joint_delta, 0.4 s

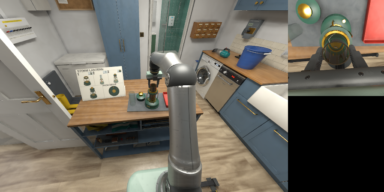R joints 3 34 5 72 -3 74 2, 640 0 218, 0 0 -100, 0 -100 0, 55. Torso joints 537. Camera 16 141 676, 74 -8 -66, -10 -99 0

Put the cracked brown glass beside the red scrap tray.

R497491500381502628497490
